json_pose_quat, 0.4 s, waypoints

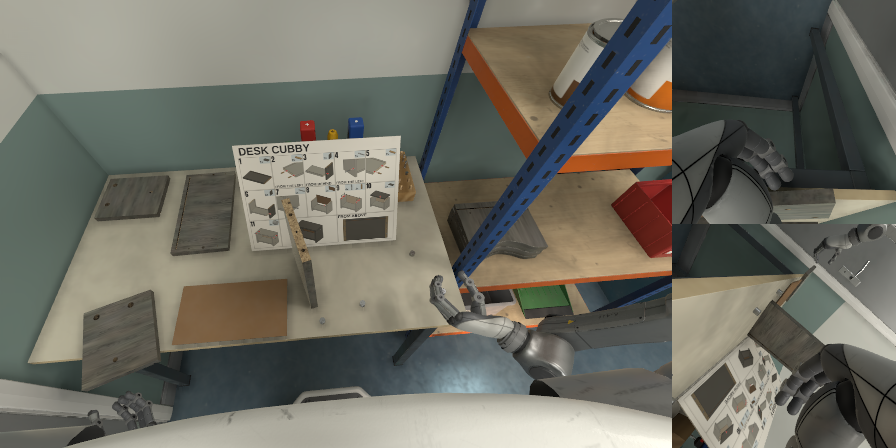R 389 -293 925, 99 16 5, -16 99 -2, 45, tips 14 20 134, 25 82 136, 6 81 135, -11 82 131. L 203 469 825, 74 65 16, -39 21 90, 46, tips 14 -20 134, 25 -82 135, 6 -82 135, -11 -83 131. Base. Head -5 56. Camera 122 -7 1589, 56 -5 -83, -9 -100 0
{"right": {"position": [0.389, -0.293, 0.925], "rotation": [0.724, -0.063, 0.685, 0.049], "gripper": 0.045, "thumb": [0.014, 0.020, 0.134], "index": [0.025, 0.082, 0.136], "middle": [0.006, 0.081, 0.135], "ring": [-0.011, 0.082, 0.131]}, "left": {"position": [0.203, 0.469, 0.825], "rotation": [0.456, 0.135, 0.632, 0.612], "gripper": 0.046, "thumb": [0.014, -0.020, 0.134], "index": [0.025, -0.082, 0.135], "middle": [0.006, -0.082, 0.135], "ring": [-0.011, -0.083, 0.131]}, "base": [0.000, 0.000, 0.000], "head": [-0.089, 0.976]}

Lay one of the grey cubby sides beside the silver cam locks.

{"right": {"rotation": [0.724, -0.063, 0.685, 0.050], "ring": [-0.012, 0.082, 0.132]}, "left": {"position": [0.221, 0.462, 0.808], "rotation": [0.424, 0.375, 0.585, 0.580], "thumb": [0.013, -0.020, 0.134]}}
